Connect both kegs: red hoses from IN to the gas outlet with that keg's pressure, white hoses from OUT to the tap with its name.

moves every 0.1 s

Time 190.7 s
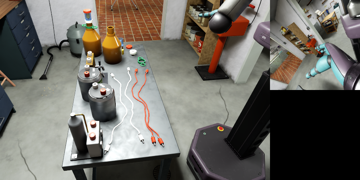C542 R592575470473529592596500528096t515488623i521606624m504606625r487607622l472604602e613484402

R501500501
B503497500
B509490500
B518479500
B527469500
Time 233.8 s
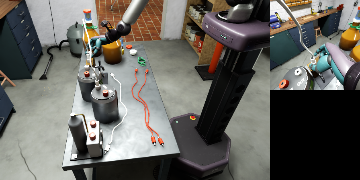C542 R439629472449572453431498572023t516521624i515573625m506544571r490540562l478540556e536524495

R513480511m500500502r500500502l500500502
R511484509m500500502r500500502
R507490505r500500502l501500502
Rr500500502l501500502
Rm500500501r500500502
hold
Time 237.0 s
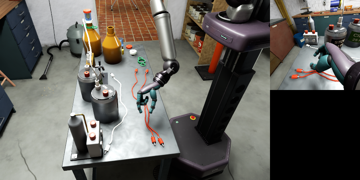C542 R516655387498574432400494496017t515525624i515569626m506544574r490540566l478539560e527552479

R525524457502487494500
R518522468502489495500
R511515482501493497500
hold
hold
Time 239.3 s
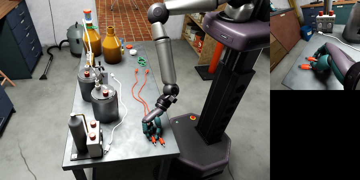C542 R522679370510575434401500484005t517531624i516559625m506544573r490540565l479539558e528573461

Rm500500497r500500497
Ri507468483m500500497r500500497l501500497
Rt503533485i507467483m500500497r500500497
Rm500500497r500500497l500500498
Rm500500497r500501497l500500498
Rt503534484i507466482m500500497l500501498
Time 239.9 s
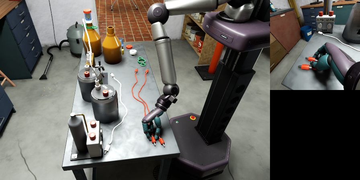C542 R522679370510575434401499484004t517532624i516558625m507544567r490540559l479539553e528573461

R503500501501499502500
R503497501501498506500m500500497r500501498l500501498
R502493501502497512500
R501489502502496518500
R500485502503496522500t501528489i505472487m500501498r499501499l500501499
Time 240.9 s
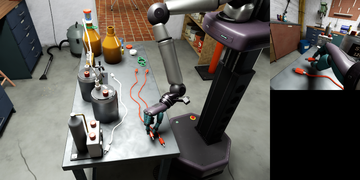C542 R519669373477577441415455474006t515531625i516558626m507545562r490543555l478542550e528571455

R488475509507499524500
R486474510508500523500t504519494i503484494m500500501l500500501
R483473512509500523500
R481471513510501522500e497484497
R478469514511502522500
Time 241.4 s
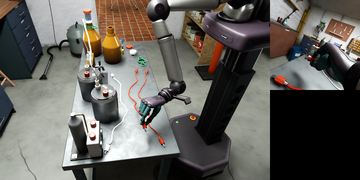C542 R511658377452572450434433466006t517531625i518558626m507545563r490544555l478542551e527565452

R475467515512503521500
R472465517513504520500
R470464518515505519500
R468463519517506517500
R467463519519506515500
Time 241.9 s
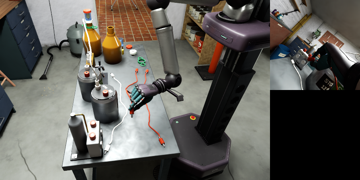C542 R498643385430564469451425455006t517531625i518558626m507545563r490544555l478542551e526553451

R466463519520506512500
R467464519521505510500
R467467518523505507500
R469470517524505505500
R471473515524504502500e510455496
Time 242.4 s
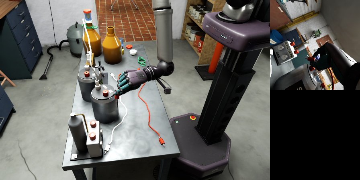C542 R483629393421561495456437436006t518531625i518558626m507545563r490544555l478542551e527534449

R475477514524503500500
R477481513524502498500t502519493
R480485511524501497500
R483488509524500495500t503523492i501480492
R486491506524499493500t502526490i502476489
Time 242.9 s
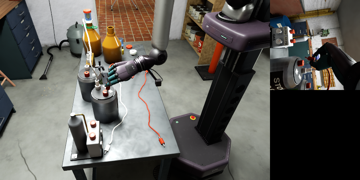C542 R474622399423562518453465419005t520531625i517558626m507545563r490544555l478542551e533517445

R489495505523498492500t502529488i503473487
R491498504522498491500t501531486i506471485
R494501503520497491500t500534484i507468483
R496501502516497492500t499535484i507466482
R498501501511498494500
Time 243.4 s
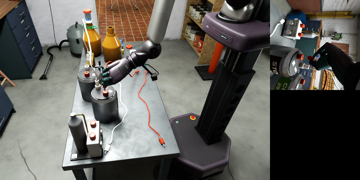C542 R471622400430563533454496411004t522533624i516558626m507545563r490544555l478542551e539508438

R500501501506499497500t498531486i507469484
Rt496523491i505476489m500500499l501500499
R501499501t495516495i503483494
Rt494516494
Ri503482493
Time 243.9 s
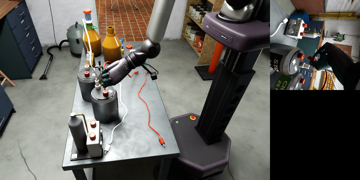C542 R470623400431563535454500411005t519532624i516559626m507545562r490544555l478542550e540507436

Rl500500501
hold
hold
hold
hold
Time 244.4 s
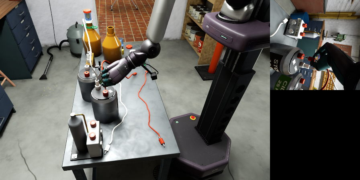C542 R470623400431563535454500411006t517532624i516558626m507545562r490544555l478542551e540507436

hold
R500499502
hold
hold
R500502501503500501500
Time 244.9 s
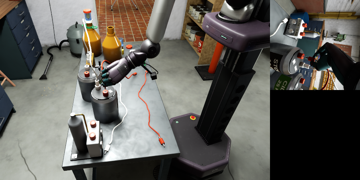C542 R470623400431563535454500411006t517532624i516558626m507545562r490544555l478542551e540507436

R500504499504500502500
R500507499504500502500
R500509500e495510496
R501511501e494511499
R501512501e493512500
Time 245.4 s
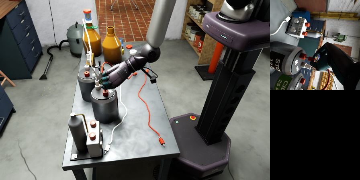C542 R470626400430560538454502411006t517532624i516559626m507545562r490544555l478542551e539510434

hold
R501505501
Rt500521493i504478491m500500501
Rt502524492i505475489r500499500
Rt502527490i505472487
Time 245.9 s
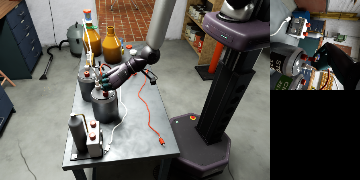C542 R470627400429560538454502411005t515532624i516559626m507545563r490543555l478542551e538512433

Rt503530487i506469484
Rt504533485i507466482
Rt504534484i507464480
hold
Ri507465481
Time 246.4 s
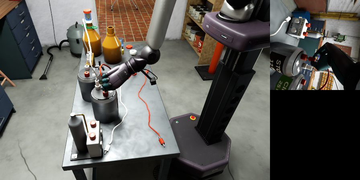C542 R470627400429560538454502411004t515533624i516559626m507545563r490543556l478542551e538512433

hold
hold
R502501502501500501500
R503501502502500502500
R503501502503500504500
R503501502503500504500
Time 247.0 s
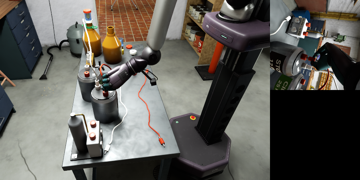C542 R470627400428557538454502411004t516533624i516559626m507545563r490543556l478542551e538512432

R503501503502500503500
R502502503
R502503503
R501504503
hold
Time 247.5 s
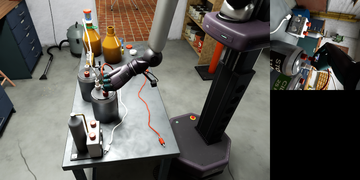C542 R470627400426555539454502411004t516533624i516559626m507545563r490543556l478542551e539513431

hold
hold
hold
hold
hold
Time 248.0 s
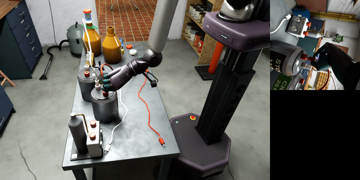C542 R470627400426555539454502411004t516533624i516559626m507545563r490543556l478542551e538514431

hold
R501499503
R501496502
R501492502
R500489502
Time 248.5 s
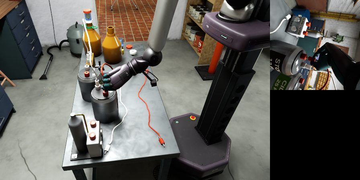C542 R470626400426555539454503411004t517533624i516559626m507545563r490543556l478542551e539513431

hold
Rt503531486i506467483
R501498501t502523491i504475489m500500499r500501499l500500499
Rt501516495i503482493
hold
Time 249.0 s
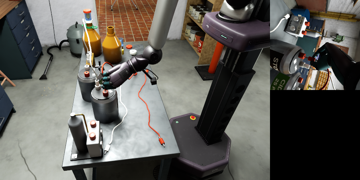C542 R470625400426555539454503411005t517532624i517559626m507545562r490544555l477542550e540511431

Rl501500500
Rr500500501
hold
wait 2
R501499501499500501500
R501499501497500502500
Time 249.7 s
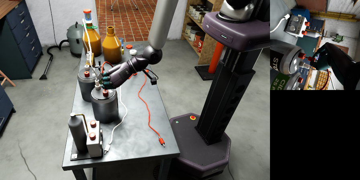C542 R470624400426555539454502411006t517531625i517558626m507545562r490544556l478542550e540511431

R501501501
R501503501
R501507501
R501509501
R501508501
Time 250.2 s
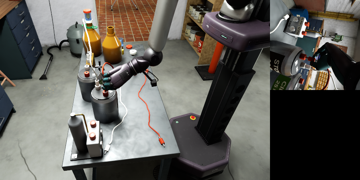C542 R470627400425555538454500411006t517531625i517558626m507545562r490544556l478542550e538513431

hold
Rt503521493i503479492m500500501l500500501
Rt504525491i504476489
Rt504528489i505473487
Rt504531487i506470485
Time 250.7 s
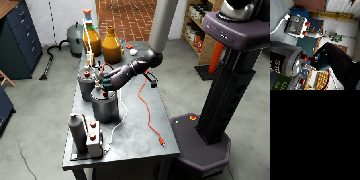C542 R470627400425554538454499411005t516532624i516558626m507545563r490544556l478542551e538514431

Rt505534485i507467483
Rt505536483i507466481
hold
hold
R501498501
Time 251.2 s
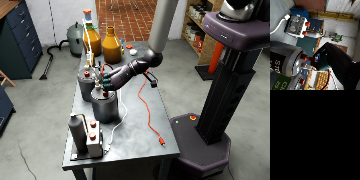C542 R470627400425554538454499411005t516532624i516558626m507545563r490544556l478542551e538514431

R501495501
R500492501
R500490501t504532486i506469484
R500491502t503524491i504476490m500500499r499500499l500500499
Rt501517495i503483494
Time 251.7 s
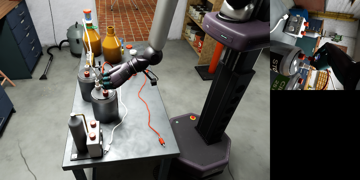C542 R470625400425555538454500411005t518532624i517558626m507545562r490544556l478542550e539512431

hold
R501499501i502482493l501500500
Rt500518494m500500501
hold
hold
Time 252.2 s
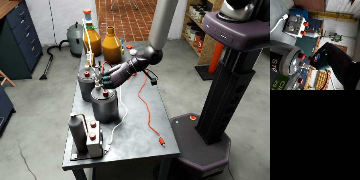C542 R470624400425555538454500411005t518532625i516558626m507545563r489544555l478542550e539511432

hold
hold
R501500501504500499500
R501500500507500497500
R501501500507500498500
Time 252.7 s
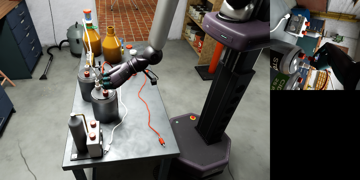C542 R470625400426554541454505411005t518532625i516558626m507545563r489543555l478542550e540511430

R501503500
R501508501t499518494r500500501l500500501
R501510501e495510501
R501508502
hold
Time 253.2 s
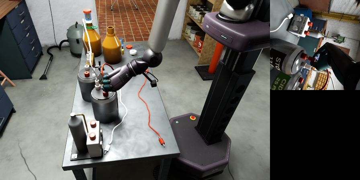C542 R470627399426553542454507411005t517532625i516559626m507545563r489543556l478542551e540513429

Rt501521492i504478491
R501502501500500499500t502524491i505475489
Rt502528489i506472487
Rt502531487i506469485
Rt503534485i507466482
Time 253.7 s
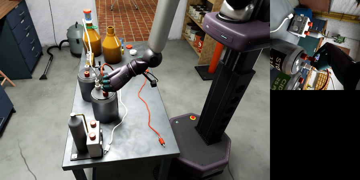C542 R470627399427553542454507411005t516532624i516558626m507545563r489543556l478542551e540513429

Rt503535484i507465481
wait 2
R501502502
R502503502500500500500
R502505503499500501500
R502508503498500501500
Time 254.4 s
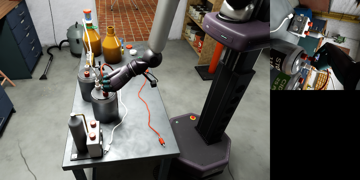C542 R470627399426553542454506411005t516533624i516558626m507545563r489543556l478542551e540513429

R503510505496500501500
R503512506495500502500
R504511506494500502500
R504512507495500502500
R505513507496500501500t507534484
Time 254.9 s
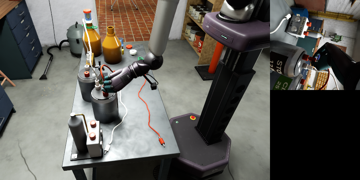C542 R470629400424553538454498411004t513533624i516559626m507545563r489543556l478542551e537517431

R505513508497500500500t506534484
R505514509498500499500
R504514510
R504511509499500499500
hold
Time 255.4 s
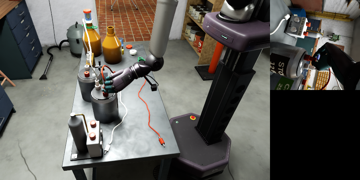C542 R471631400422552535455494411003t513535623i515561626m507545563r489543556l478542551e536519432

R502507505503501497500
R500503501507501495500
R499500499509501493500
R498497498509501494500
R499496498507500495500
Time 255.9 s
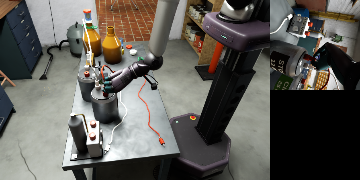C542 R471630400425553540454502411004t515534624i515560626m507545563r489543556l478542551e538517430

R499496499t502525489i505471487
R500497501502500498500t499510497i501491497
R501499501t498500499i499502500
Rt498499499i499505500
R501500502t498497499i499506500
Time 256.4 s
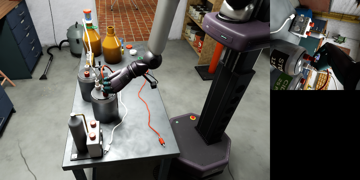C542 R470630400427554542455507411008t516531624i515562626m507545563r489543556l478542551e539515429

Rt499488500i500514499m500498503r500498503l501498502
R502500502t499487500i500510499m500499504r500499503l500499503
R504498501t500493500i500506499m499499508r500498506l501498505
R508494498t500499500i500501500m499499507r500499503l501499503
R514488494i500499500m500500506r500500502l501500502
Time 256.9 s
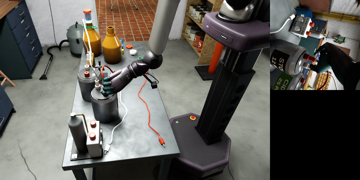C542 R471629400427554542455507411024t515520624i515573625m506543571r490541562l478539556e539514428

R518484491m500500502r500500502l500500502
R515487493m500501502l500500502
Rr500500502
Rr500500502l501500502
R501499501
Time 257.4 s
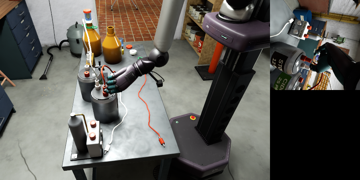C542 R476625397427554542455507411023t515521624i515573625m506544574r490541564l478539558e542510426

hold
Rr500499501
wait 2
R507496499500505500500
R513492498499510501500e507496490
R522489500499516501500
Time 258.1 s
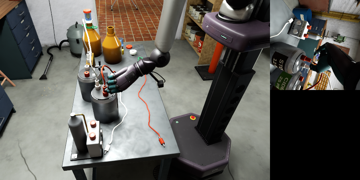C542 R478624396428554545451506413023t515521624i515573625m506544574r490540566l479539559e544509425

R528490507498520501500
R530494519498522500500
R530499529498523500500
R528504541498523500500
R525508549498524501500
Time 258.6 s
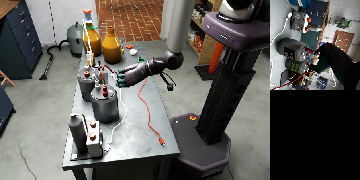C542 R490623405445555562427504432023t515521624i515573625m506544574r490540566l479539559e547507421

R522512556499524501500
R518514561499523500500e488510511
R514517563499522500500
R511518565498521500500
R507520565498521501500
